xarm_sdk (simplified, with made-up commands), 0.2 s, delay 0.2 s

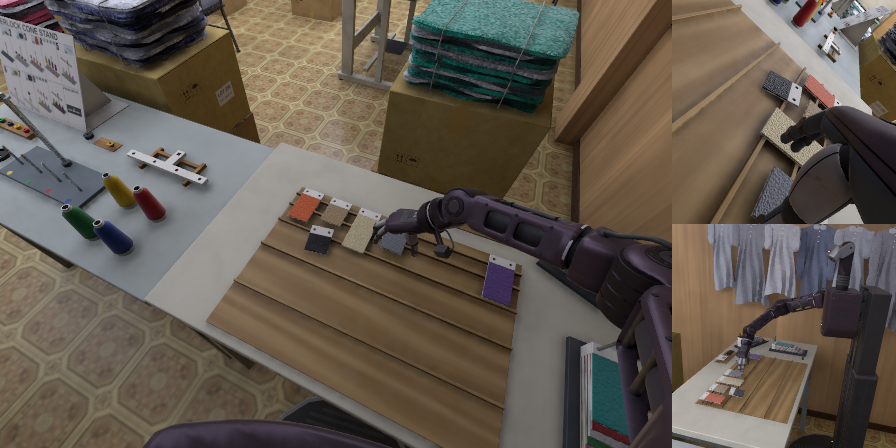R 510 -16 844, -2 0 -100, 19 98 0, 77, tips 13 -6 104, 20 84 105, 5 85 106, -8 34 55, -18 32 50. Base. Head 15 54. Camera 122 17 1437, 56 15 -81, 26 -96 0
arm.set_servo_cartesian([509.7, -15.7, 844.1, -179.8, -0.9, 169.2])
arm.set_gripper_position(817)
arm.move_thumb(12.9, -5.6, 104.3)
arm.move_index(19.8, 84.2, 105.5)
arm.move_middle(4.8, 84.7, 105.8)
arm.move_ring(-8.5, 34.1, 55.2)
arm.move_little(-18.2, 32.5, 50.3)
base.move(0.0, 0.0, 0.0)
head.move(15.2, 54.3)

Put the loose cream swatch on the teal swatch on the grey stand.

arm.set_servo_cartesian([546.8, 65.5, 821.1, -180.3, -0.2, 169.2])
arm.set_gripper_position(816)
arm.move_index(20.2, 84.5, 105.4)
arm.move_ring(-8.5, 34.4, 55.3)
arm.move_little(-18.0, 32.4, 50.3)
base.move(-0.1, -0.2, 0.0)
